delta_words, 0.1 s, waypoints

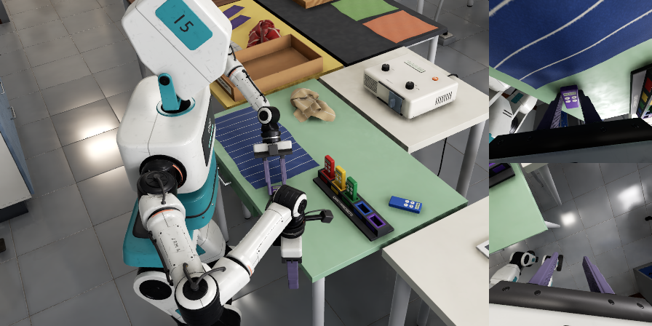R 28 1086 830, 0 100 0, -6 0 -100, 62. L 2 1242 1298, 4 78 -62, 100 0 7, 39. Base. Camera 1999, -6 65 76, 100 9 0

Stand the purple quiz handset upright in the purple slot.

R left 2 near 4 tipaway 0 L right 4 up 25 near 4 tipaway 1 close 9 B500500500
